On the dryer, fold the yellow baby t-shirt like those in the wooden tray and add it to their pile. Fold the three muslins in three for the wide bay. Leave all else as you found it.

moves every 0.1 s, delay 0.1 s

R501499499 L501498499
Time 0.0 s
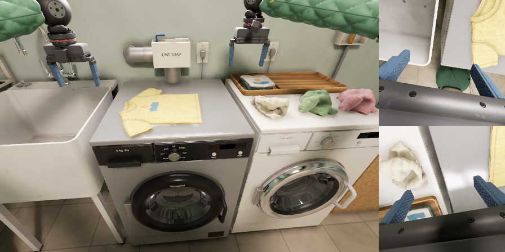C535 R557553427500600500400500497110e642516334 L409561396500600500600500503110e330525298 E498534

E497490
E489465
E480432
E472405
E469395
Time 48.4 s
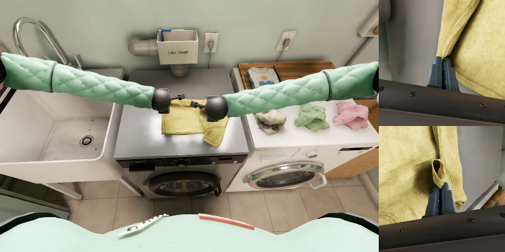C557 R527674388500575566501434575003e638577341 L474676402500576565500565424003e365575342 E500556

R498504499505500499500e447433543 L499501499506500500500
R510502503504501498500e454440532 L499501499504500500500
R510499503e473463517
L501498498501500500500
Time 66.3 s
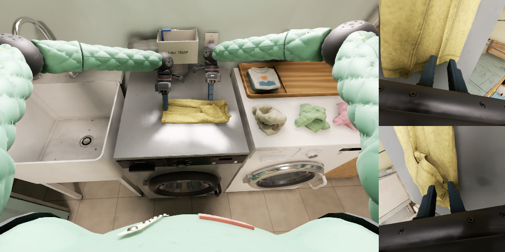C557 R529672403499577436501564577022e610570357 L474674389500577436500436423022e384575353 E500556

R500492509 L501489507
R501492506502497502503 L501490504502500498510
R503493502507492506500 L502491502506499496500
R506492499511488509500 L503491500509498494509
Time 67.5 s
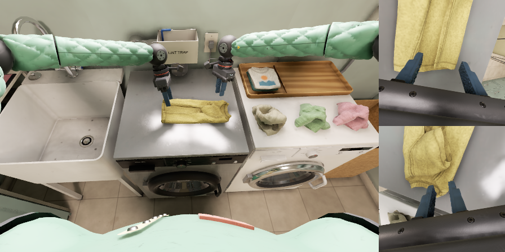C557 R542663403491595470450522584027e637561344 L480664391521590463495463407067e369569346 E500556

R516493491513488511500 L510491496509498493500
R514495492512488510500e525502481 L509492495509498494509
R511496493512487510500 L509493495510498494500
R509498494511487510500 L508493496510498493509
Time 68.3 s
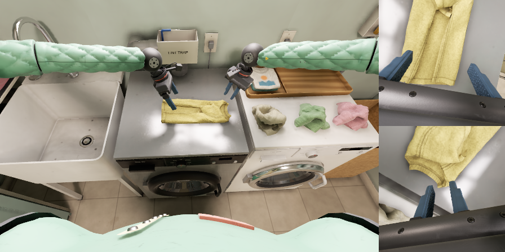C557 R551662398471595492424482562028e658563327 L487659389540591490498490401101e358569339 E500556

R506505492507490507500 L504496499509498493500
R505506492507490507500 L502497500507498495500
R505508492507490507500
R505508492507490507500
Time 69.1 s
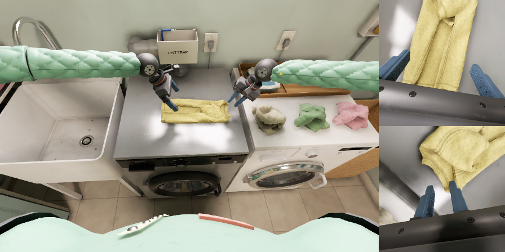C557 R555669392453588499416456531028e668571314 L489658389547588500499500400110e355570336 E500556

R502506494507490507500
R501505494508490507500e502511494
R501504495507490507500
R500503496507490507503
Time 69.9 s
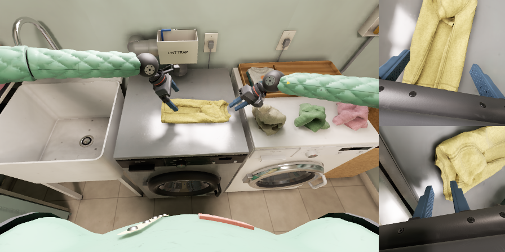C557 R556673390438579501421438501031e672578306 L488658390547588500499500400110e355570336 E500556

hold
hold
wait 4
R498498499
R497498499
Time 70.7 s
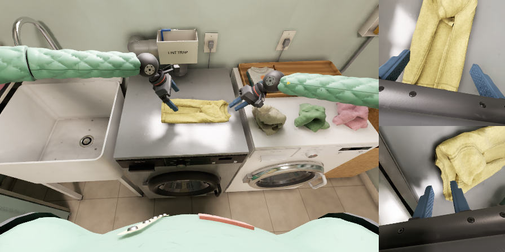C557 R556673390438579501421438501031e672579306 L488658390547588500499500400110e355570336 E500556

hold
hold
hold
R499499499 L502501499
R498501499 L506505499501500500495
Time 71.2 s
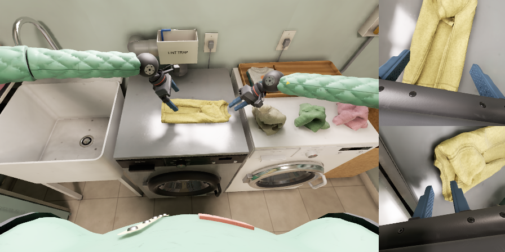C557 R556673390438579501421438501031e672579307 L489658390547588500499500400110e355570336 E500556

R496503499 L512510499
R494504498 L515513499500500500493
R493504498 L518516499
R494505498 L519517499500500500497e521512513
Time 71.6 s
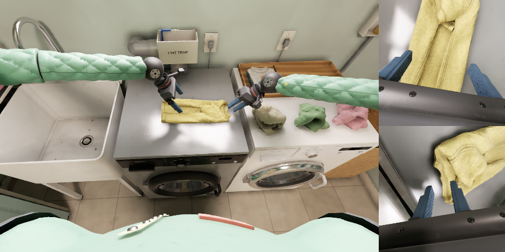C557 R554675390438579501421438501031e671580308 L495664390547589500499500400103e360574340 E500556

R494505498 L516516499e520511512
R494504498 L513515498e518512510
R495503498 L509515498e515514507
R496501498 L507514499e514513506
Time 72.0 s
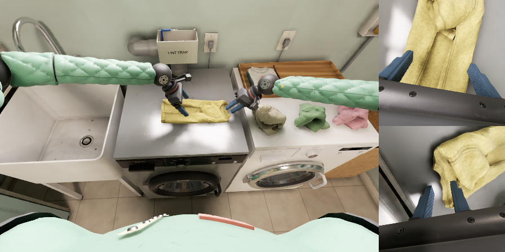C557 R552677389438579501421438501031e669581309 L501671389546589500499500400100e366578343 E500556

L506514499e512512505
R497500498500499500500 L505513499e511512504
L503510499e509510503
L501506499e508507503
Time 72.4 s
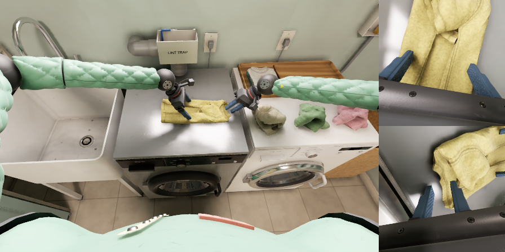C557 R552677389438579501421438500031e669581309 L503677390547589500499500400100e369581344 E500556

R495500499 L500502499
R492500499 L500499499
R487500499
R484500499
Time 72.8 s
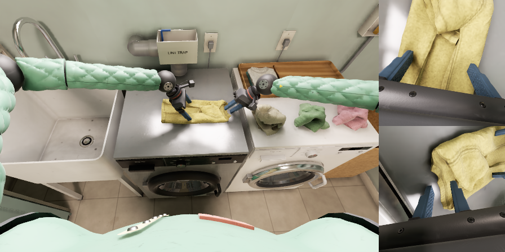C557 R549677390439579500421439500031e668581311 L504678390546589500499500400100e369582344 E500556

R483501499
R484500499
R485500499
R488500499
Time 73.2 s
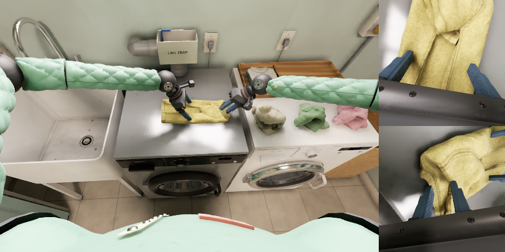C557 R544677389439579500421439500031e666582314 L504678390546589500499500400100e369582344 E500556

Re493502508
hold
hold
hold
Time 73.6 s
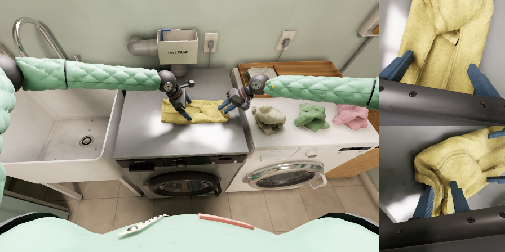C557 R543677389439579500421439500031e665581315 L504678390547589500499500400100e369582344 E500556

R499501499500500496500
R499502499500500492500 L499499499
R498502499500500489500 L499500499
R498503499501500489500 L499501499
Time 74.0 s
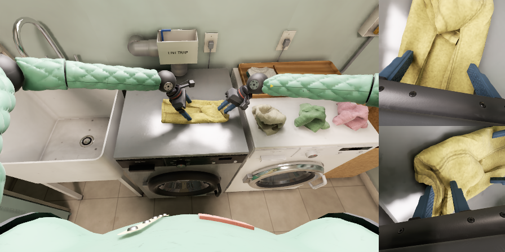C557 R543678390446584500416446501030e663578318 L504678390547589500499500400100e370582344 E500556

R498503499501500489500
R498503499500500489497
R499502499500500489490
R500502499500500490492
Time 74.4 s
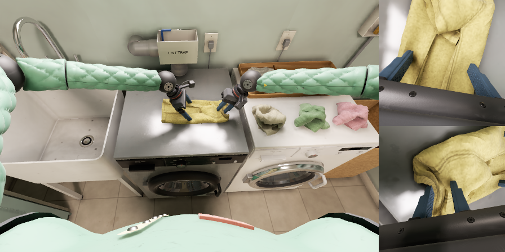C557 R542679389458591500409458500021e660575323 L504679390547589500499500400100e370582344 E500556

R501500499500500493504
R502500498500500497497 L499499498
R504500498
R504501499500500500493
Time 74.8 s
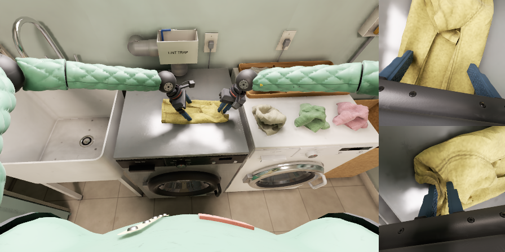C557 R543680389466594500406466500017e658573326 L504679389547588500499500400100e370582344 E500556

R503500499
R502500499500500500495
R502500499
R502501499500500499503
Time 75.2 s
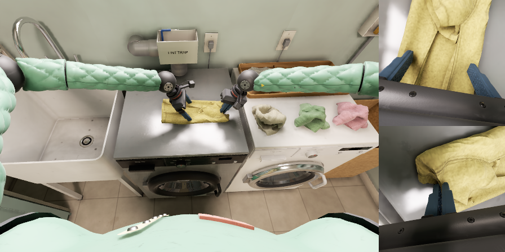C557 R544680389465594500406465500003e658573325 L504679389547589500499500400100e370582344 E500556

hold
hold
R501501499500500500495
R500501499
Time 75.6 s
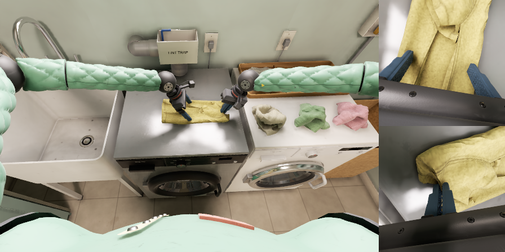C557 R545680389466594500406466500004e658573325 L504679389547588500499500400100e370582344 E500556

hold
hold
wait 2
R500496498
R501491498501500498500
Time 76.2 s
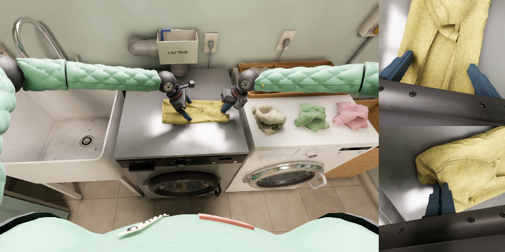C557 R545680389465594500406465501002e659573325 L504679389547588500499500400100e370582344 E500556

R500486499501500497500
R498482499500500496500
R496479499500500496500
R494477499500500495500e491486512
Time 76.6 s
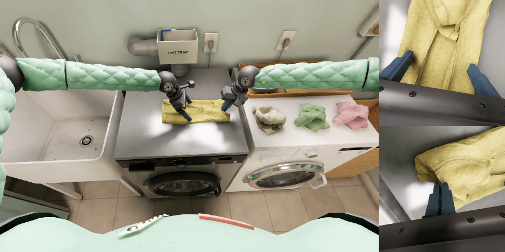C557 R545675389469595500405469501002e659571325 L504679389547589500499500400100e370582344 E500556

R493476499500500494500
R491475499500500494500
R489475499500500494500
R488475499500500494500
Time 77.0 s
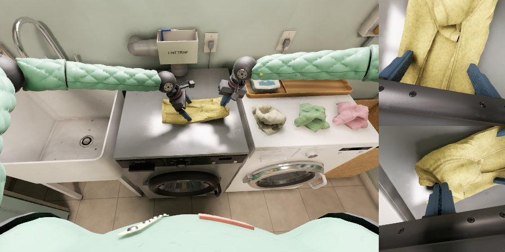C557 R541664389477597501403477501002e656563329 L504679389547588500499500400100e370582344 E500556

R486476499500500494500
R484477498500500494500
R483479499500500494500
R482480499500500494500
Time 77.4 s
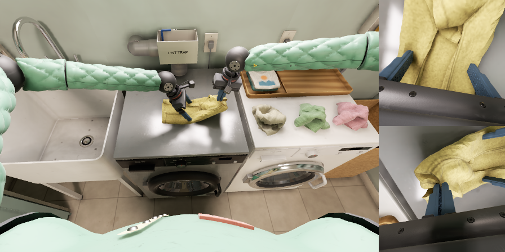C557 R536656389484599501401484501002e652559333 L504679389547589500499500400100e370582344 E500556

R483483499500500494500
R484485499500500495500e477491518
R488490498500500496500
R491493499500500497500
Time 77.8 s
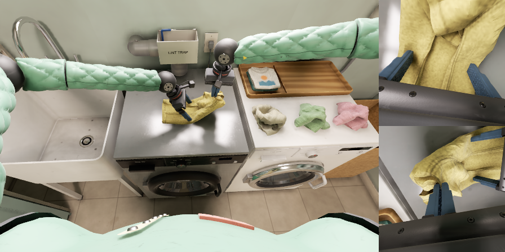C557 R529649389493600501400493501002e643553341 L504679389547588500499500400100e370582344 E500556

R495496499
hold
hold
hold
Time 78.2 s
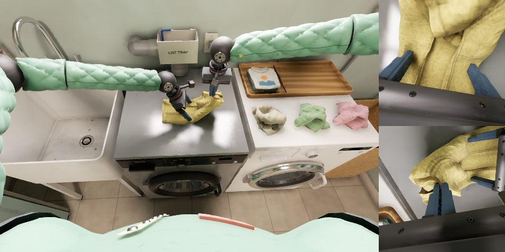C557 R528649389494600500400494501002e642552342 L504679389547588500499500400100e370582344 E500556

hold
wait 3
R499498498 L499494499
R498497498500500499500 L498489499
R496496499 L495484499
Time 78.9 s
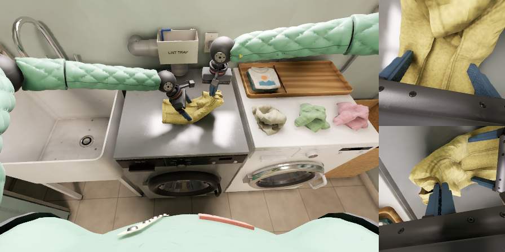C557 R528649389494600500400494501002e641552342 L504677389547588500499500400100e369581343 E500556

R494496499500500498500 L493482499500500500497
R492495499500500497500 L487481498502499503500
R490493499500500497500 L482480496504499507500e495481501
R487493499500500497500 L475479494504499509500e491477499
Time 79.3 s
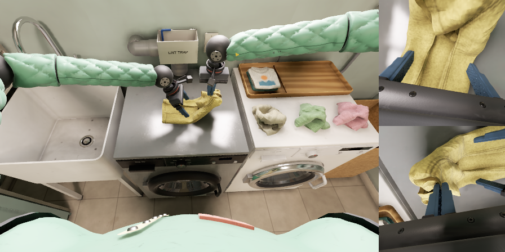C557 R525647389497600500400497501002e638551345 L499670389543590503500503400097e365575342 E500556

R485493499500500496500 L470478492504499509496e488477496
R484494499500500495500 L465481489504499509500
R483493499501500495500 L465481488505499509497
R481495498500500495500 L465484487504499510500
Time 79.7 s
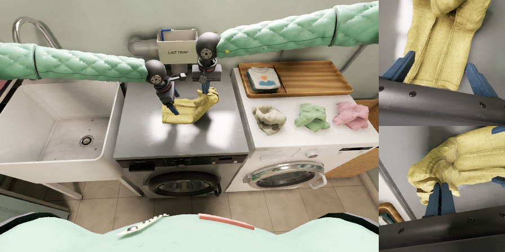C557 R518645389503600500400503501002e630549350 L485661385531595509501510400090e357566338 E500556

R480496498500500494500 L468488487504499509496
R478497499500500494500 L472492484505499507500
R477498499500500494500 L474494481507499506495e485493487
R476499499500500493500 L475496476508499505500
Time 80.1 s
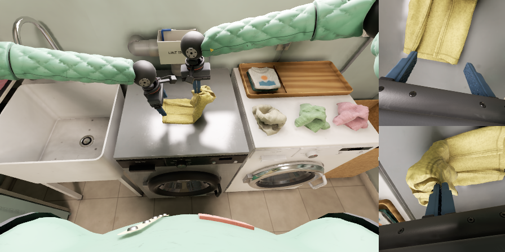C557 R509644389512599500401512501002e618548356 L473658379520596517501517402081e349561332 E500556

R475499499501500493500 L475496471508499505496
R474501498501500493500e457500515 L475497467507498505500
R475502499500500493500 L476496465507499505496
R476504499500500493500 L477497464507499505500e480502478
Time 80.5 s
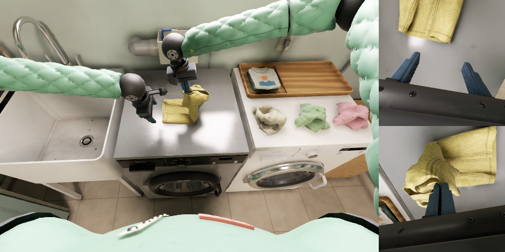C557 R500645389521598500402521501002e606546361 L463657369514595527502527404073e342561324 E500556

R476506499500500493500 L478496464508499504496e482502477
R477509499500500493500 L480497465508499504500
R477511499500500493500 L481498467508499505495
R478512499501500493500 L484498472507499505500
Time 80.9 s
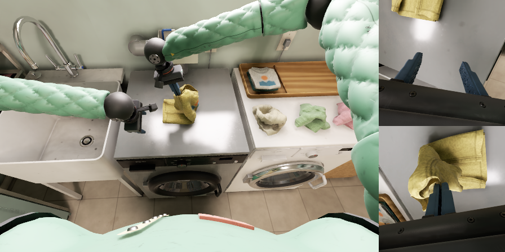C557 R490648390531595500405531501002e590547365 L454656354509592538501538408064e334562314 E500556

R479514499501500492500 L488498477507498505496
R480516500500500493500 L491497484508498505500
R482517499500500493500 L495498489507499504500
R484518499500500493500 L498499494504500503500
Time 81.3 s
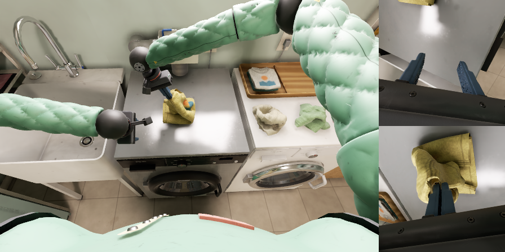C557 R481655390541591499409541501002e574551368 L449655346502588548500548412060e331566308 E500556

R485518499501500494500
R487517499501499494500
R489516499500499494500
R491516499500500495500 L501498499
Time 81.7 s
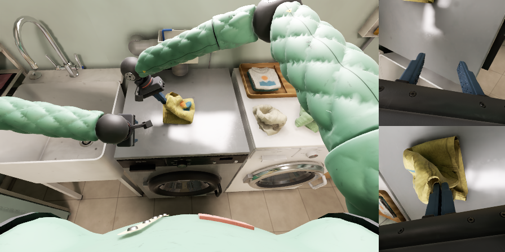C557 R474664390550587500413550500002e558558367 L449655345500587550499550413060e331567308 E500556

R493516499500500496500
R495513499500500496500
R497511499500500496500
R498510498501500497500
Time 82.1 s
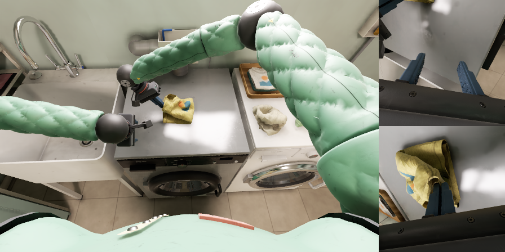C557 R471670390555583499417555501002e550563367 L449655346500587550499550413060e331567308 E500556

R499508499501500498500
R499505499
R500503499500500499500
hold
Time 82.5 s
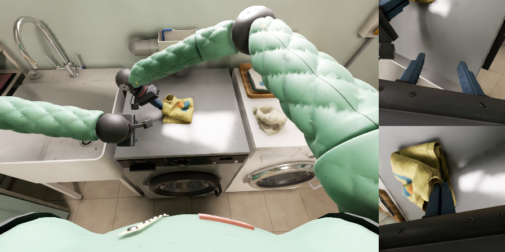C557 R471673390557582500418557501002e548565366 L449655346500587550499550413060e331567308 E500556

hold
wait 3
R502498499 L502499499
L503499499
hold
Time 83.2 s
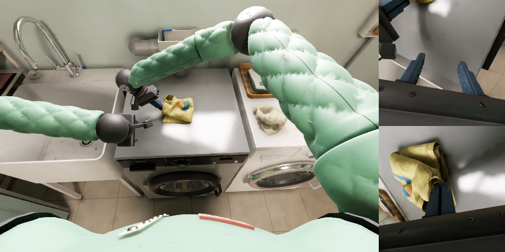C557 R471673390557582500418557501002e548565366 L449655346500587550499550413060e332567309 E500556

hold
hold
R500498499500500497500
R500498499500500494500
R499499498500500493500
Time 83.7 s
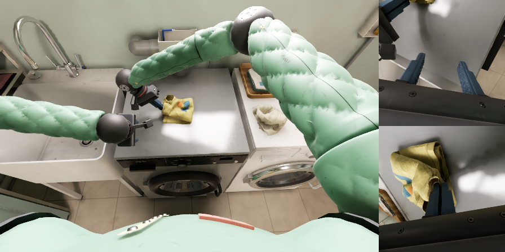C557 R471673390558581500419558501002e547565366 L449655346500587550499550413060e331567309 E500556

R498499498500500493500
R496500498500500493500
R496500498500500493500
R495500498500500493500
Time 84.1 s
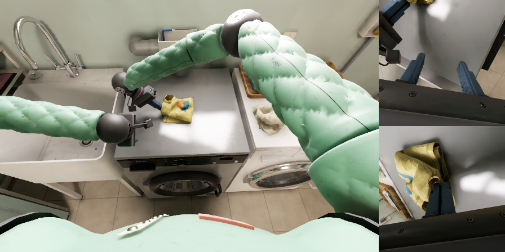C557 R469674390567574499426567501002e538567364 L449655346500587550499550413060e332567309 E500556

R495499499501500493500
R495499498501500493500
R497499498500500493500
R499499499500500493500
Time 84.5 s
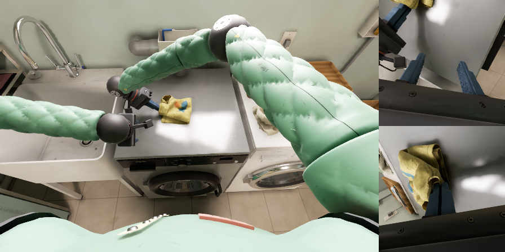C557 R467674390574567499433574501002e530569362 L449655346500587550499550413060e332567309 E500556

R500498499500499494500
R500498499500499496500
hold
hold
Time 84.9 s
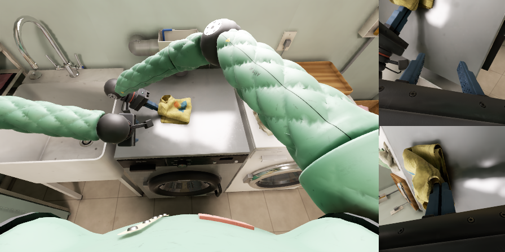C557 R467674390579562500438579500002e527570361 L449655346500587550499550413060e332567309 E500556

hold
hold
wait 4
R501498498500500500510
R501498498500500500506
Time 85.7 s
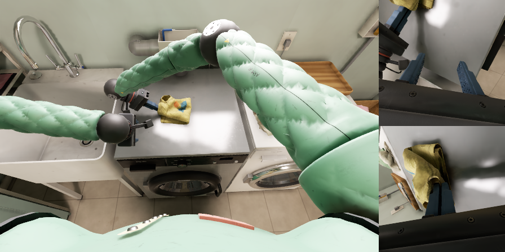C557 R467674390579562500438579500002e526571361 L449655346500587550499550413060e332567309 E500556

R501498499500500500510
hold
R501497499500500500512
R500497499
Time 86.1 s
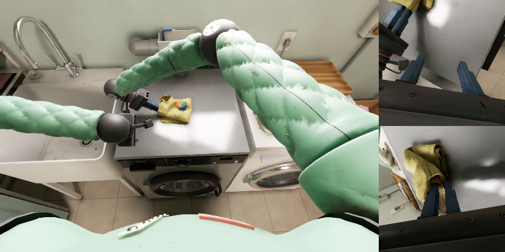C557 R466674390579561500439579500018e526570361 L449655346500587550499550413060e332567309 E500556

R500497499
R497496498
R494495498
R489495499
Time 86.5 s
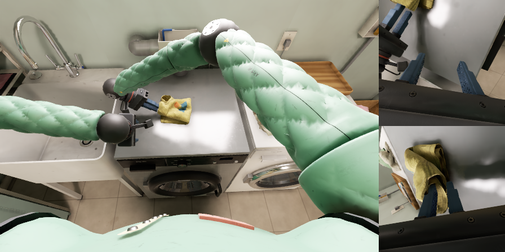C557 R465673389579561500439579500018e525570361 L449655346500587550499550413060e332567309 E500556

R486495499
R484494499
R484493499
R487492498
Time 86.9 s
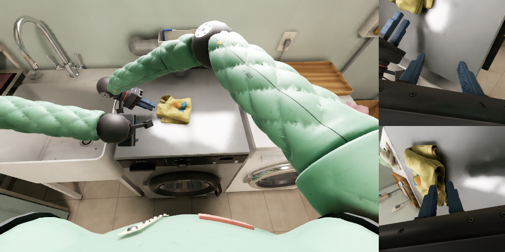C557 R458671390579561499439579500018e520571359 L449655346500587550499550413060e332567309 E500556

R491491498501500501504
R496490500502502505500
R499489501503504509508
R502487504504506512500
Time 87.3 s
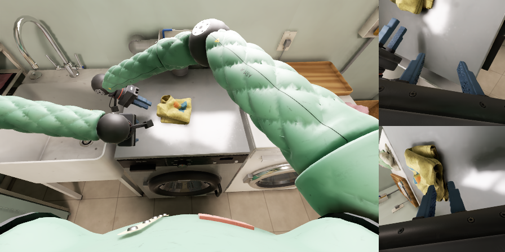C557 R456668390575566499434575504026e521568360 L450655346500587550499550413060e333567309 E500556

R502483506505506513505
R503480508505506513500
R503479509505506513504
R504479510504506513500
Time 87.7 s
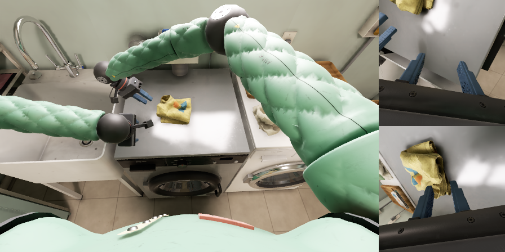C557 R456662393563578498423563513035e530563363 L449655346500587550499550413060e332567309 E500556

R504480511504506513505
R505483512504506513500
R506486511505506513500
R509488510504508511500
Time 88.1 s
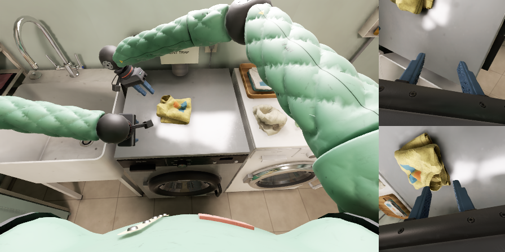C557 R457654399545589499414544525040e546556367 L449655346500587550499550413060e332567309 E500556

R511490510503512508505
R516492511502515505500
R520492512502516505503
R523491513502515505500
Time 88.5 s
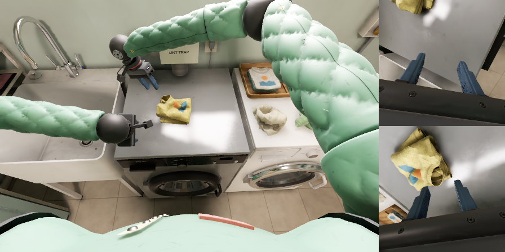C557 R462651403537593496416536541048e554556367 L449655346500587550499550413060e332567309 E500556

R526492513502515505503
R528492514502516505500
R528493513502516505503
R528494513502515505500e524501499
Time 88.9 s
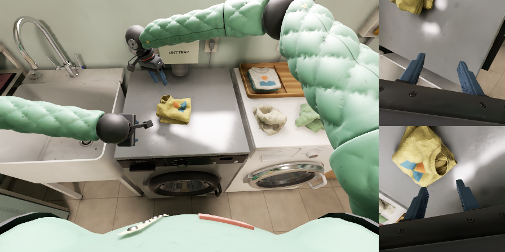C557 R472648409529595491425528560054e567555368 L449655345500587550499550413060e331567309 E500556

R526495512502515505503e521503499
R522494510502515505500
R519495508502515505500
R514496506502515505500
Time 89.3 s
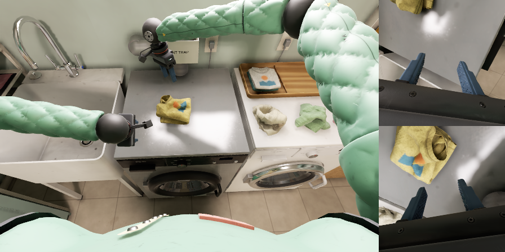C557 R483646414518598488440521577057e582554367 L449655345500587550499550413060e331567308 E500556

R509498504502515505500
R506498501501511503500
R502498499501504501503
hold
